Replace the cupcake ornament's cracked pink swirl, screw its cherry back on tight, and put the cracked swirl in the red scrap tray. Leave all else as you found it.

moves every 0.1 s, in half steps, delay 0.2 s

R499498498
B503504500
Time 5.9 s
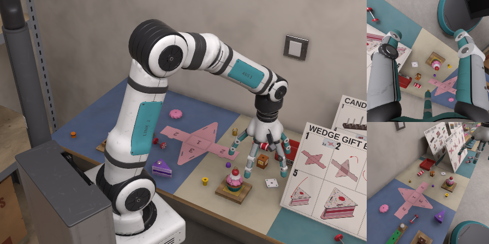C537 R561734515500600500438500578158t500410647i585472647m553573647r447573647l415472647e489618467

B511514500
B522527500
B529536500
B530538500
R500500500 B525532500
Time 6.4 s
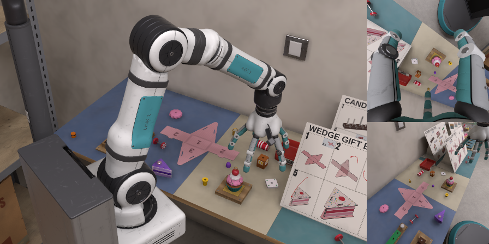C537 R561734530500600500438500578158t500410647i585472647m553573647r447573647l415472647e489618479

B516520500
hold
hold
hold
hold
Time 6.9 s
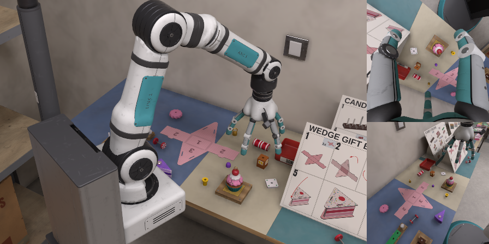C537 R562734538500600500438500578158t500410647i585472647m553573647r447573647l415472647e489618491

hold
hold
hold
hold
R493506500500534500500t500503500i497501500m498498500r502498500l503501500
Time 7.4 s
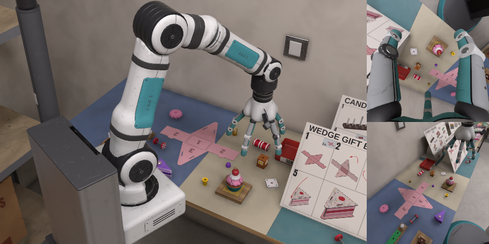C537 R562734539500600500438500578158t500410647i585472647m553573647r447573647l415472647e489618491

R485514502502568499500t500506500i494502500m496495500r504495500l506502500
R482518504502584499500t500509500i492503500m495493500r505493500l508503500
R482518504500586500500t500510500i491503500m494492500r506492500l509503500
R482518504500588500500t500509500i490503500m494492500r506492500l510503500
R482516504500588500500t500507500i490503500m494491500r506491500l510503500
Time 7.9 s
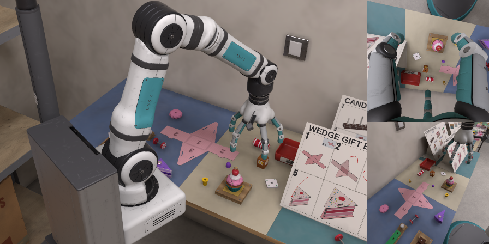C537 R558738540500600500497500600141t500422647i575476647m546564647r454564647l425476647e489618492

R485514502501588502500t500505500i490503500m494491500r506491500l510503500
R487516501503588501500t500505500i490503500m494491500r506491500l510503500
R487518501502588499500t500506500i490503500m494491500r506491500l510503500
R485516502500588500500t500507500i490504500m494491500r506491500l510504500
R488516503500588500500t500508500i489504500m493491500r507491500l511504500
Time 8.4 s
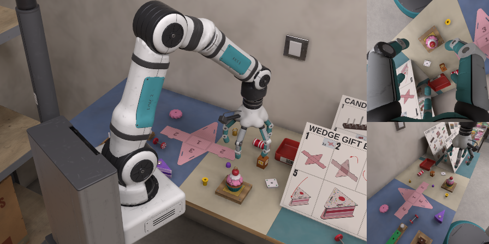C537 R554743542500600500565500576116t500430647i561480647m538552647r462552647l439480647e489618493

R488518503500588500500t500509500i489504500m493491500r507491500l511504500
R488518500501586502500t500509500i489503500m493491500r507491500l511503500
R490518499501586502500t500509500i489503500m493491500r507491500l511503500
R491518501500588500500t500509500i495502500m497496500r503496500l505502500
R491518501502588499500t500509500i495502500m497495500r503495500l505502500
